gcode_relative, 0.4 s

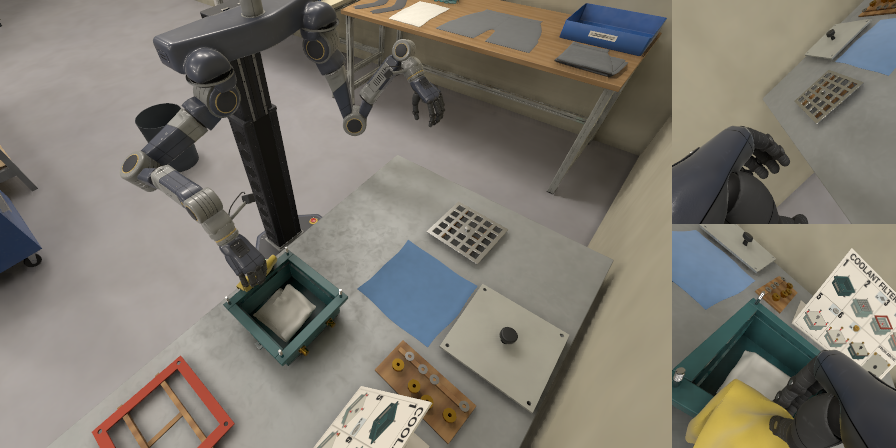R 458 -437 130, 4 0 -100, 100 1 4, 0, tips 14 36 124, 22 50 126, 4 51 126, -13 47 122, -27 49 109. L 440 339 201, 14 -2 -99, -98 17 -14, 55, tips 15 -12 124, 21 -81 126, 4 -81 126, -13 -82 122, -28 -85 109. Base. Camera 976 -631 916, -47 44 -76, 73 68 -5

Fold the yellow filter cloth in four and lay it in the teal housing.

T1 G91 G1 X26.2 Y0.1 Z-19.7 A-0.1 B2.1 C-0.4 S0.0
T2 G91 G1 X0.0 Y0.0 Z0.0 A0.0 B0.0 C0.0 S54.9
